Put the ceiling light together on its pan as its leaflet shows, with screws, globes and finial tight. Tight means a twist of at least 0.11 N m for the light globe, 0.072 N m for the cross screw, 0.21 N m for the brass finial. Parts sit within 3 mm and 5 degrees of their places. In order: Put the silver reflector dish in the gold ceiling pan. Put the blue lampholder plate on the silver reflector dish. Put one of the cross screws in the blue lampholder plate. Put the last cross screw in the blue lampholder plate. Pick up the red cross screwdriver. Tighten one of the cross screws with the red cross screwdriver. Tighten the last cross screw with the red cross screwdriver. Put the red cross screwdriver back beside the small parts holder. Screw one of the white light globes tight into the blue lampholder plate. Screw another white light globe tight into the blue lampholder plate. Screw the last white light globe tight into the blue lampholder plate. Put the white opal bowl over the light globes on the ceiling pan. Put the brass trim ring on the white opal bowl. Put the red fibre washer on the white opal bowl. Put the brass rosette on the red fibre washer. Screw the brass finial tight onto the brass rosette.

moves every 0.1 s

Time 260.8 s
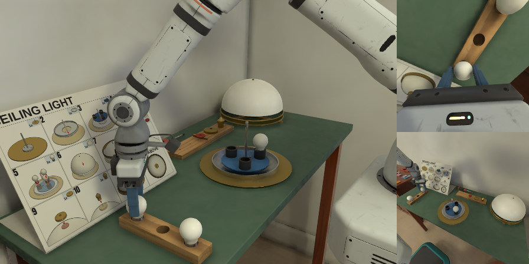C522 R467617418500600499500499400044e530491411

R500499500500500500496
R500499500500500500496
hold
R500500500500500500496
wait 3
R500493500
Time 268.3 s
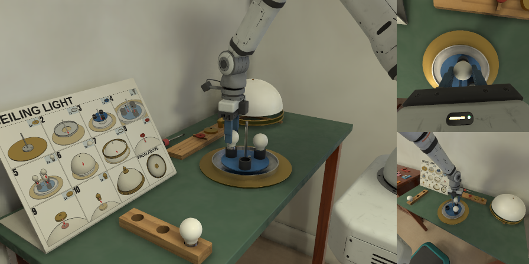C522 R525611501501600500543500590046e563481455

hold
R501499500500496500500
R501499500500476500500
R500500500500455500500
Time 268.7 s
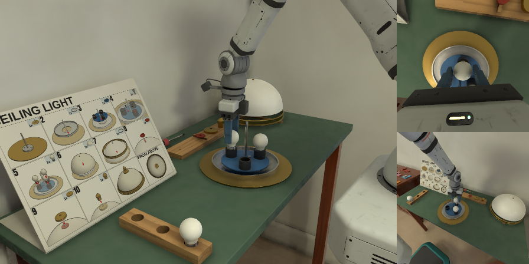C522 R525611501500600500539500592049e564481455

R500500500500445500500
R500500500501444500500
R500500500501444500500
R500499500500443500500
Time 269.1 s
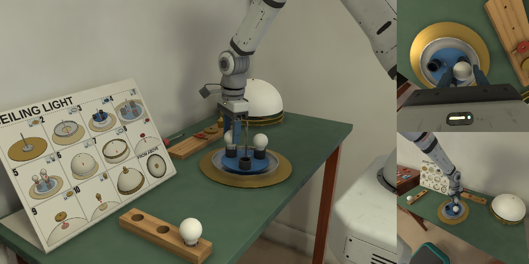C522 R525611501500600500452500588049e564481455

R500500500500443500500
R501500500500444500500
R501500500500444500500
R500499500500443500500
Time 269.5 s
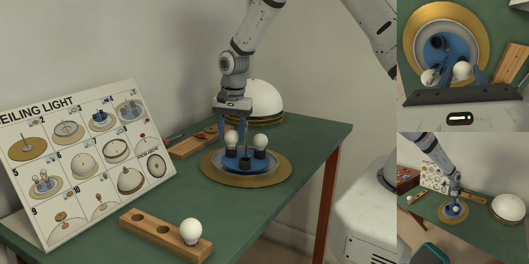C522 R525611501500600500405500532049e564481455

R500500500501443500500
R500500500501444500500
R500500500500444500500
R500500500500443500500
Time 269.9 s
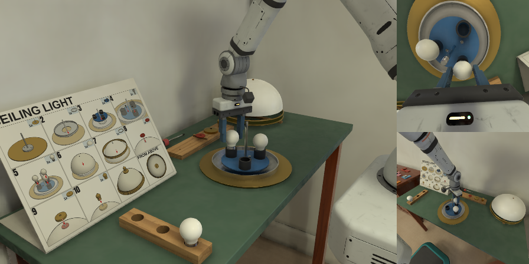C522 R525611501500600500419499442049e564481455

R500500500501443500500
R500499500501444500500
R500499499500444500500
R500500500500444500500
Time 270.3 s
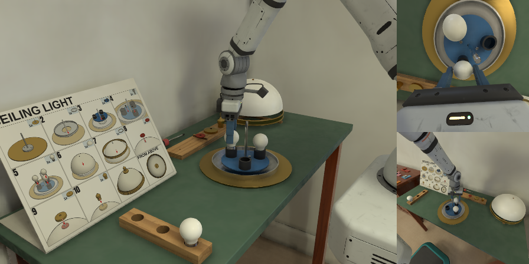C522 R525611501500600499489499401049e564481455

R500500500501443500500
R500500500501443500500
R501499500501444500500
R501500500500444500500
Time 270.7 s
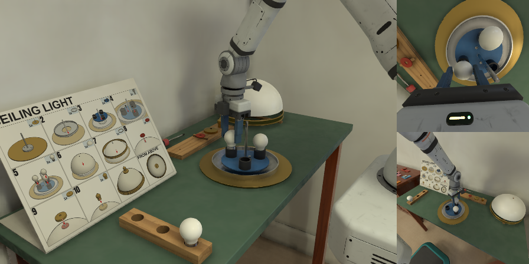C522 R525611501500600500567500426049e564481455

R500500500500443500500
R500500500501443500500
R500499500501444500500
R500499499500448500496
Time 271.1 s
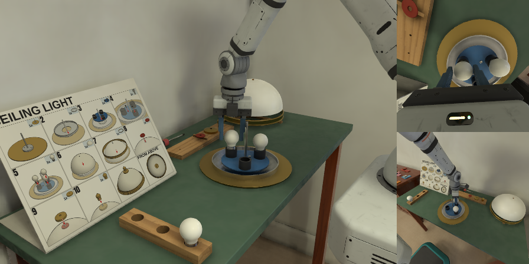C522 R525611501500600500600500501049e564481455

R500500500500467500500
R500500500500488500500
R500500500500498500496
hold
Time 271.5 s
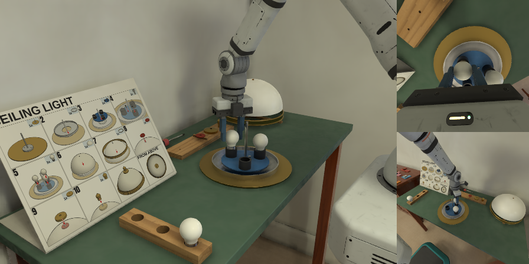C522 R525611501500600499595500530042e564481455

R499500500500500500496
hold
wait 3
R499500500500524500500
R499500500500547500500
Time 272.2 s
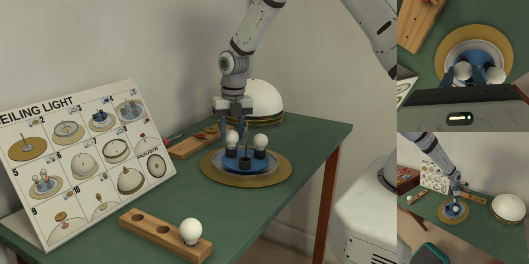C522 R525611501500600499600500508042e564481455

R499500500500556500500
R499500500500557500500
R499500500500558500500
R499500500500558500500
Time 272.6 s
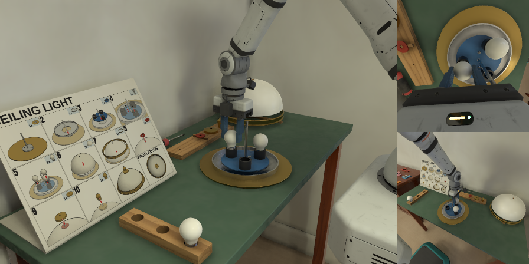C522 R525611501500600500579500439042e564481455

R499500500500558500500
R499500500499557500500
R499500500499557501500
R499500500500558501500
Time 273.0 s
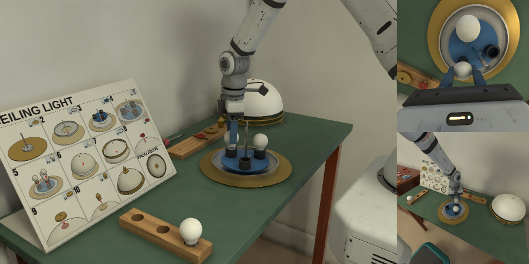C522 R525611501500600500507500400042e564481455

R499500500500558500500
R499500501499557500500
R499500501499557500500
R499500501500558500500
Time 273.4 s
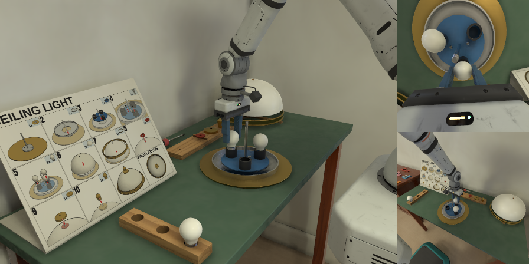C522 R525611501501600500430500428041e563481455

R499500501500558501500
R499500501500557501500
R499500501500557500500
R499500501500557500500
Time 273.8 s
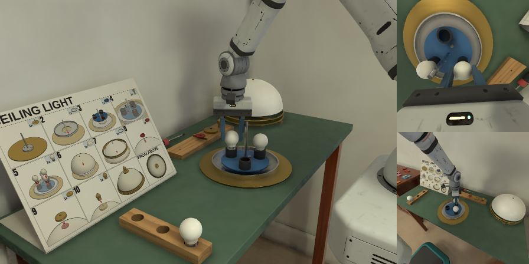C522 R525611500501600499401501515041e563481455

R499500501500558501500
R499500501500558501500
R499500501500557500500
R499500501500557500500
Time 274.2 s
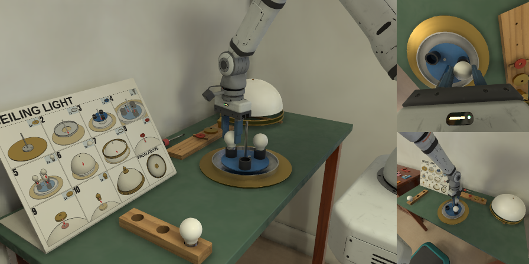C522 R525611501500600499437501578041e563481455

R500500501500557500500
R500500501500557500500
R500500500500557500500
R500500500500553500514
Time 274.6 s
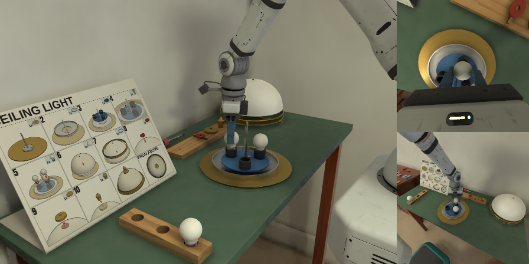C522 R525612501500600500516500599041e563481455

R500500500500534500508
hold
R500500500
hold
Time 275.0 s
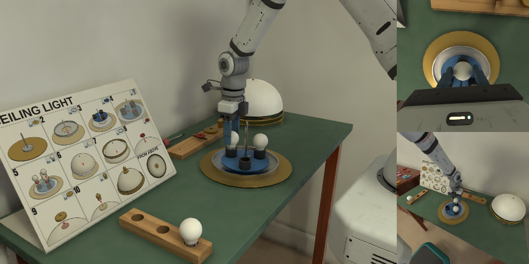C522 R525612501500600500545500589049e563481455

hold
R500500500500496500500
R500500500500477500500
R500500500500456500500
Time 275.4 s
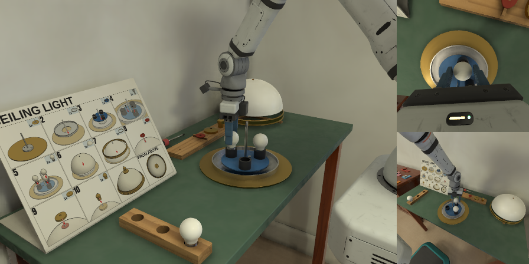C522 R525612501500600500523500597049e563482455

R500499500500445500500
R500499500500444500500
R500500500500444500500
R500500500500443500500
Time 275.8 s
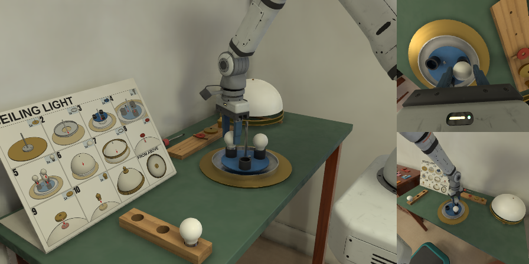C522 R525612501500600500443501582049e563482455

R500500500500443501500
R500500500500444501500
R501500500501444500500
R501500500501443500500
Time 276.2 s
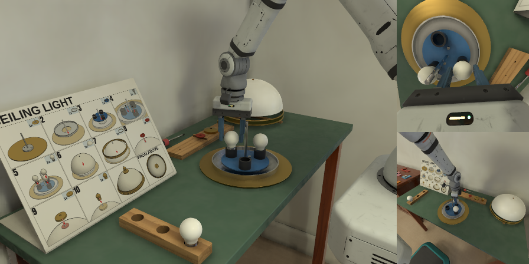C522 R525612501500600500401500512049e563481455

R500499499500443500500
R500499500500444500500
R500500500501444500500
R500500500501443500500
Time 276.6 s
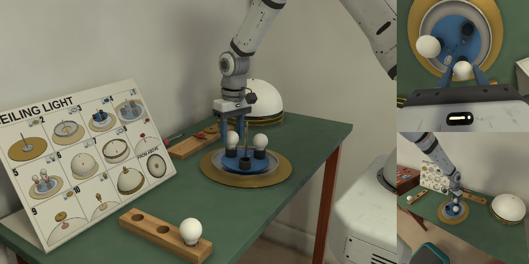C522 R525612501499600500418499442049e563481455

R500500500500443499500
R500500500500444499500
R500500500500444500500
R500499500501443500500
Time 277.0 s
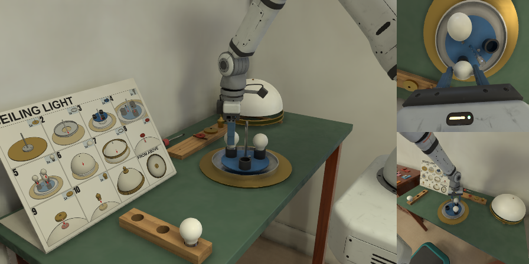C522 R525612501500600499500499400049e563482456

R500499500501443500500
R500500499500444500500
R500500500500444500500
R501500500500444500500
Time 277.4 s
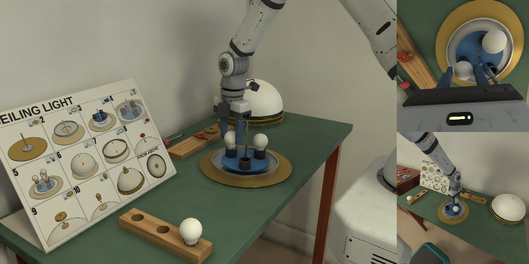C522 R525612501500600500567500426049e563482455

R500500500500444500500
R500500500500443500500
R500500500501443500500
R500499500501447501496
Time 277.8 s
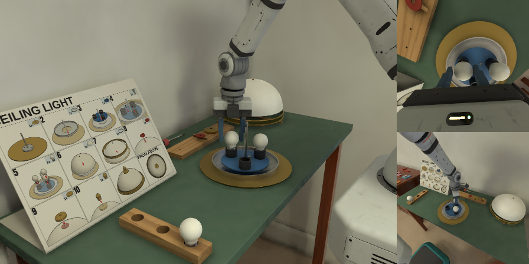C522 R525612501500600500600500501049e563482455

R500499500500467500500
R501500500500488500500
R500500500500498500496
hold
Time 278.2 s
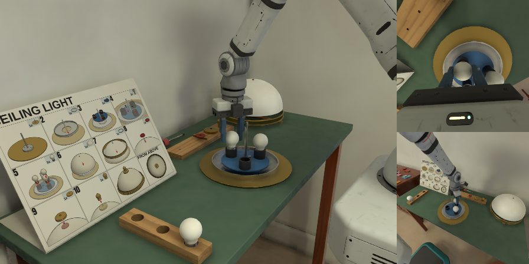C522 R525612501500600500595500531043e563481455

R500499499500501500496
hold
hold
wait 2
R500499500500523500500
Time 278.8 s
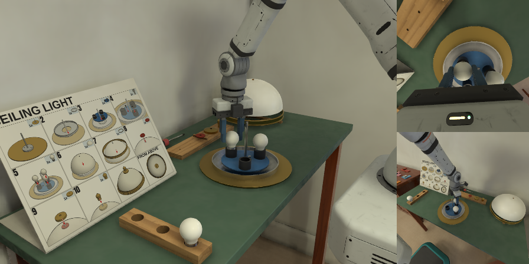C522 R525612501500600500595500530042e563481455

R500500500500547500500
R499500499500556500500
R499500499499556500500
R499500499499557501500
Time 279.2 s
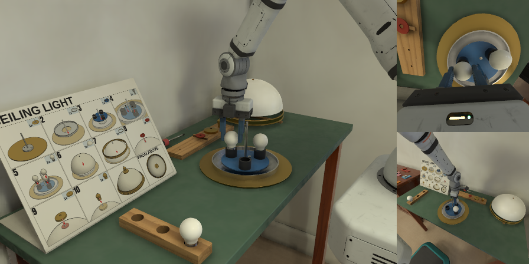C522 R525612501500600500590500456042e563482455

R499500499500557500500
R499500500500556500500
R499500500500556501500
R498500500499557501500
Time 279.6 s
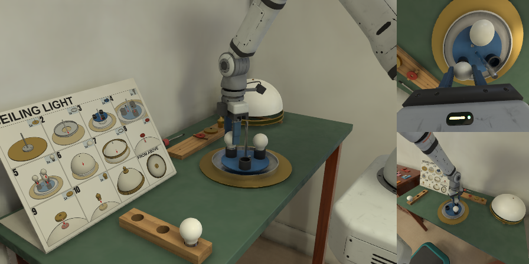C522 R526612501500600500537500407042e563482455

R498500500499557501500
R498500500500556500500
R498500501500556500500
R498500501500557501500
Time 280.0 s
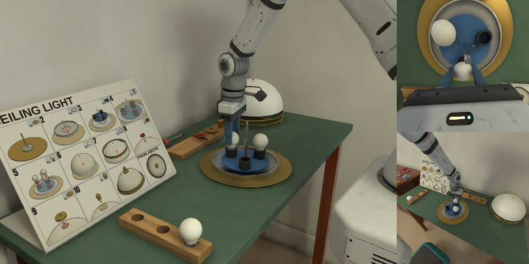C522 R526612500501600500446500416042e563482456

R498500501500557501500
R499500501500556501500
R499500501500556501500
R499500501500557501500
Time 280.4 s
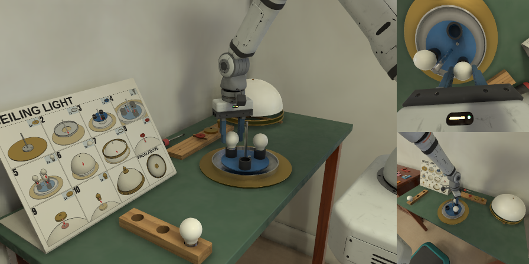C522 R525612500501600500404501474042e563482455

R499500501500557501500
R499500501500556501500
R499500501500556501500
R500500501500557501500
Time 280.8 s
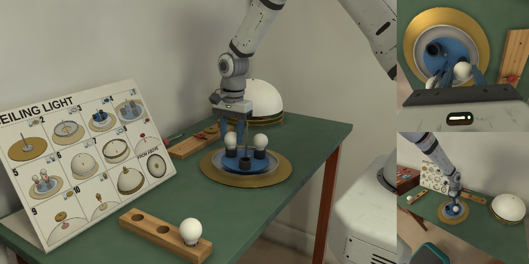C522 R525612500501600500422501563042e563482456

R500500501500557501500
R500500501500556501500
R500500501500556500500
R500500501500557500500
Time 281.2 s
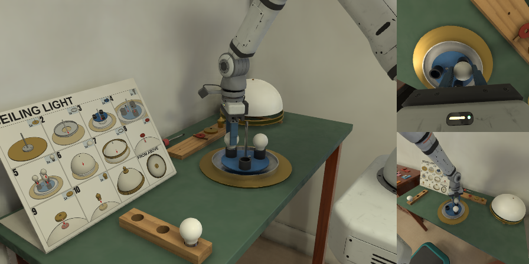C522 R525612501500600499485501599042e563482456

R500500500500553500514
R500499500500533500507
R500499500500512500500
hold
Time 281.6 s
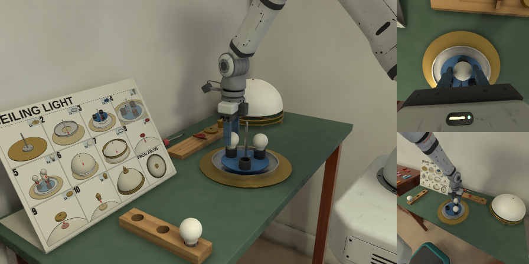C522 R525612501500600500545500590049e563482456

R500500500500496500500
R500500500500478500500
R500500500500458500500
R500500500500449500500
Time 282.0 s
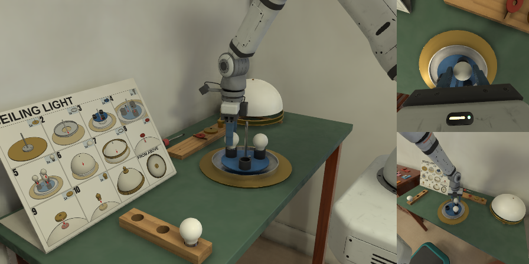C522 R525612501500600500515500599049e563482456

R500500500500447500500
R501500500500447500500
R501500499500447500500
R500500499501448500500
